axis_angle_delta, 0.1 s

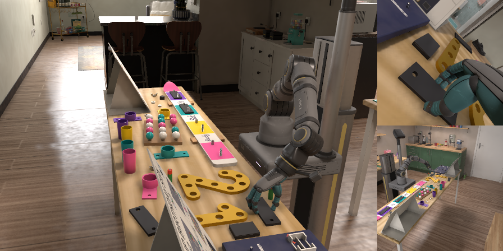R 325 468 13, 2 0 -100, 100 -2 2, 37, tips 13 14 105, 18 63 105, 4 64 105. Base. Camera 750 1253 589, -24 -90 -36, -97 25 2

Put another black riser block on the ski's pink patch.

position: 0.0 0.0 1.9; rotation: -0.35 0.90 0.27 0.1; gripper: 2.2; thumb: 0.1 1.6 -0.3; index: 0.0 -1.1 -0.2; middle: 0.0 -0.7 -0.2
base: 0.0 0.0 0.0
